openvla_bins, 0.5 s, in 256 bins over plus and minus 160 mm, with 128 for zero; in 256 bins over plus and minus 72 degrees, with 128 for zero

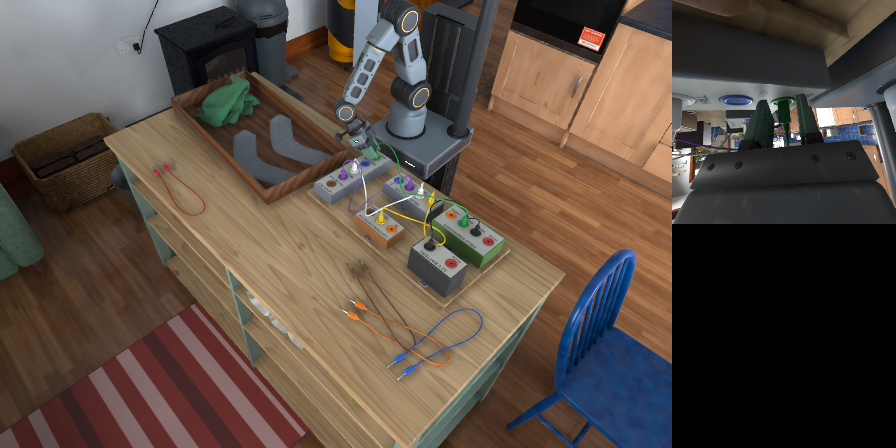R 132 -258 1698, 55 68 49, 30 -71 64, 30. Base. Camera 1171, 1 -67 -74

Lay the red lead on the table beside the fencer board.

105 98 88 127 128 139 92 128 128 128
